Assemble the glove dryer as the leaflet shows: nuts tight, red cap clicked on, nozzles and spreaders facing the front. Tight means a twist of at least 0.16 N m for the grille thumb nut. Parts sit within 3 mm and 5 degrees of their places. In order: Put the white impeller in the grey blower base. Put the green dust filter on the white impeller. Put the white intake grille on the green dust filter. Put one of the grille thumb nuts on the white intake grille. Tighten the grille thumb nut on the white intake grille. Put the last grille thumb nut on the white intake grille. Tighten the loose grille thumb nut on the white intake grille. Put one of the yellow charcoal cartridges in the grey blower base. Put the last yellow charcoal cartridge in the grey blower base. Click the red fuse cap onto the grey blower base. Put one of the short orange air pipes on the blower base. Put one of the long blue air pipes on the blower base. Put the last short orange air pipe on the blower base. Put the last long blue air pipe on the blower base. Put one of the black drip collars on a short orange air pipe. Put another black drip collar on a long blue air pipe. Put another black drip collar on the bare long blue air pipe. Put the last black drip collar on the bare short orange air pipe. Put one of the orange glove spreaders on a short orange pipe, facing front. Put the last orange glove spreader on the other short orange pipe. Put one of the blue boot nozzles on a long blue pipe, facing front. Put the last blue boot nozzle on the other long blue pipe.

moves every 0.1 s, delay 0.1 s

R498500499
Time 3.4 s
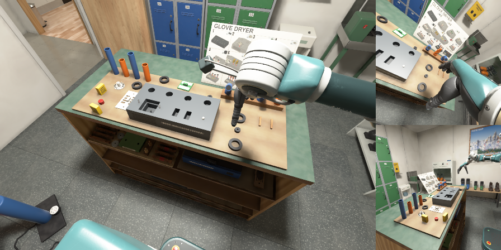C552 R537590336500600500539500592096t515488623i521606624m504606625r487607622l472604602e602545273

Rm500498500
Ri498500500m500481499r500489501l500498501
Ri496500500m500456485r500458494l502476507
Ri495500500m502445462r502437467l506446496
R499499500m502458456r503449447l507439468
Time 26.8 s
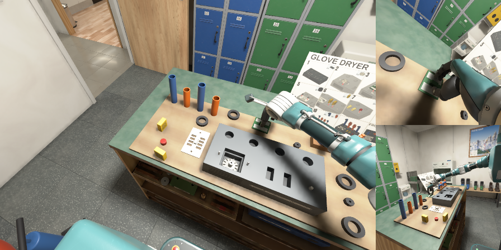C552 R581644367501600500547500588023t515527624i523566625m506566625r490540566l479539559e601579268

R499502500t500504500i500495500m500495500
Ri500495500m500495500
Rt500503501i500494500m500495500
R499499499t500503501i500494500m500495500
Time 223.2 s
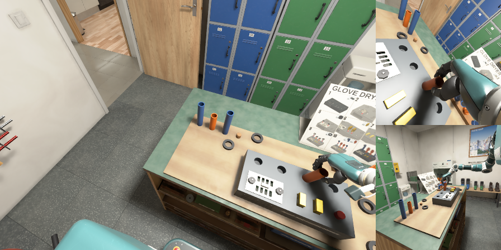C552 R616643308498599511489489599025t515526624i524566625m506566625r490542556l478542551e606601199

R498507506493500499500
R498512507492500499500
R498514506493500499500
R498509503
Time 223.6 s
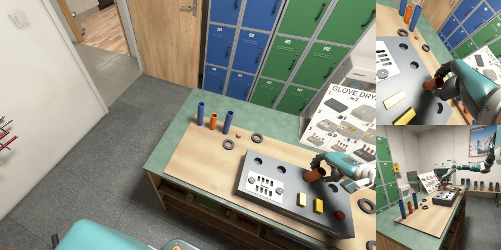C552 R615645310499600505488495599025t515526624i524566625m506566625r490542556l478542551e607602204

hold
hold
hold
hold
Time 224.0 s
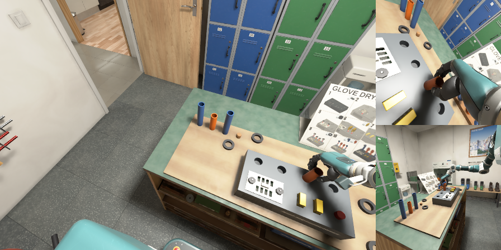C552 R615648310500600500488500599025t515526624i524566625m506566625r490542556l478542551e607603206

Rt500507499i500496500m500497499
R499500499t499500500i500499500m500499500
R499499499t500499500i500501500m500501500
Rt500499500i500502500m500502500
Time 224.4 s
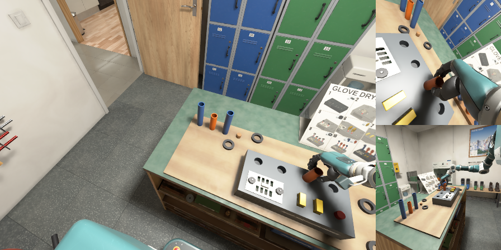C552 R615648311500600500488500599026t515525625i524567626m506566625r490542556l478542551e607603206

R499498499t500498500i500503500m500503500
R498495499t500497500i500503500m500503500
R498485500t500494500i500507500m500508500r500500503l501498502
R498473500r500499504l500499503
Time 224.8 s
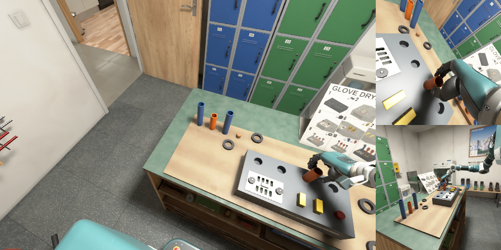C552 R615647310500600500488500599033t515522625i524570626m506570625r490542556l478542551e607603206

R499462499r501497505l500498505
R498456499m500501500r500499505l500499503
R498453499r500500504
R498454500r500501503l501500502
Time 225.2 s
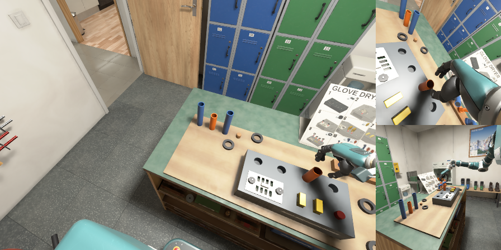C552 R615632310500600500488500599042t515518625i524576626m506576625r490540563l478539556e610598206

R498461500r500500502
R498471499r500500502
R498484499l500500502
hold
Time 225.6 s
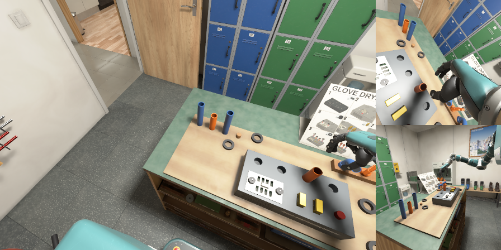C552 R615617310500600500488500599043t515518625i524576626m506576625r490540565l479539558e613593208

hold
hold
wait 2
R498504499e500505500
R498512499e500513500
